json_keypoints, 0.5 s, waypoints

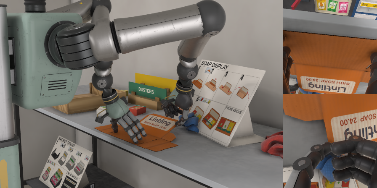R 566 -91 56, 16 38 -91, -7 92 37, 0, tips 0 -4 147, 23 11 108, 0 11 108, -23 11 108. L 396 4 20, 42 -5 -91, 0 100 -6, 126, tips 0 79 143, 23 -78 145, 0 -74 147, -23 -74 147. Base. Camera -468 -1184 453, 61 77 -19, 79 -62 0
{"right": {"points": [546.5, -136.3, 165.8, 566.2, -99.9, 52.7, 564.9, -81.4, 60.2], "thumb": [0.0, -3.8, 147.2], "index": [23.0, 11.2, 108.5], "middle": [0.0, 11.0, 108.2], "ring": [-23.0, 10.8, 108.5]}, "left": {"points": [346.2, 10.2, 128.3, 396.7, 76.8, 15.4, 396.3, -69.0, 23.8], "thumb": [0.0, 79.1, 143.3], "index": [23.0, -77.8, 144.7], "middle": [0.0, -74.0, 146.6], "ring": [-23.0, -74.0, 146.5]}, "base": [0.0, 0.0, 0.000]}

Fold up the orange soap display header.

{"right": {"points": [528.4, -130.1, 179.7, 555.2, -92.2, 68.6, 553.4, -73.8, 76.3], "thumb": [0.0, 16.2, 134.1], "index": [23.0, 11.3, 108.4], "middle": [0.0, 10.9, 108.3], "ring": [-23.0, 10.7, 108.4]}, "left": {"points": [346.2, 12.2, 112.4, 398.3, 74.6, -0.3, 394.9, -65.4, 7.9], "thumb": [0.0, 54.8, 151.3], "index": [23.0, -52.1, 152.8]}, "base": [0.0, 0.1, 0.001]}
